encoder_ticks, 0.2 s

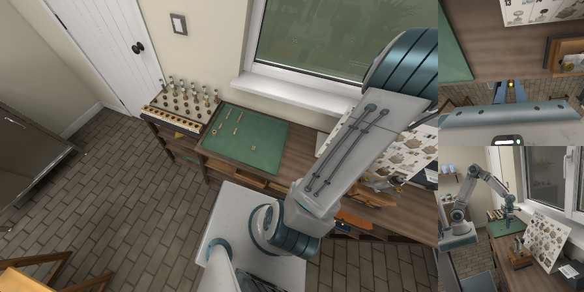R joints 1 29 -34 113 13 54 -39, 416 -214 180, -21 2 -98, -6 -100 -1, 15. Torso joints 539. Base. Camera -14 174 754, 47 18 -87, 35 -94 0
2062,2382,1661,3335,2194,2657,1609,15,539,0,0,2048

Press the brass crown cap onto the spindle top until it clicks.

2143,2406,1652,3247,2185,2714,1543,0,540,0,0,2048
